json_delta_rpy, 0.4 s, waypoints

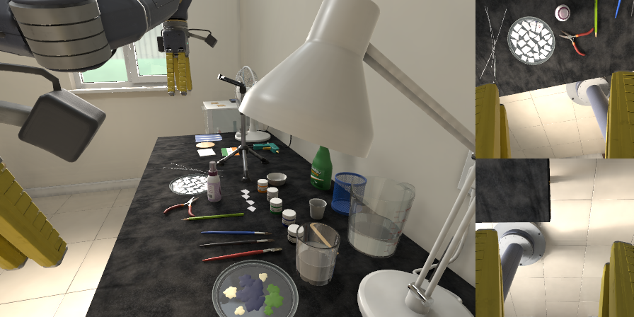R 666 0 238, 0 0 -100, 44 -90 0, 110. L 445 579 328, 0 0 -100, 45 -90 0, 110. Camera 862 -28 393, -36 87 -35, 93 37 -2

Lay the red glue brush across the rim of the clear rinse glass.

{"left": {"position": {"x": 11.4, "y": -5.7, "z": -8.0}, "rotation": {"roll": 0.7, "pitch": -0.7, "yaw": 0.0}, "grip": 0.64}}
